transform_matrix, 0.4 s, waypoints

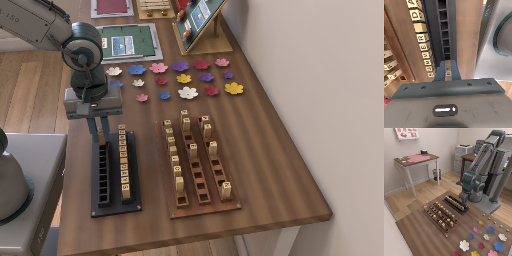R 301 87 49, 1 0 -100, -98 -19 -1, 13. Camera 495 -490 611, 1 73 -68, 100 1 3
matrix: 0.191 -0.982 0.007 0.301 -0.982 -0.191 -0.004 0.087 0.005 -0.006 -1.000 0.049; gripper: 0.013

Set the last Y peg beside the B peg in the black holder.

matrix: 0.185 -0.983 0.002 0.301 -0.983 -0.185 0.001 0.087 0.000 -0.002 -1.000 0.042; gripper: 0.000
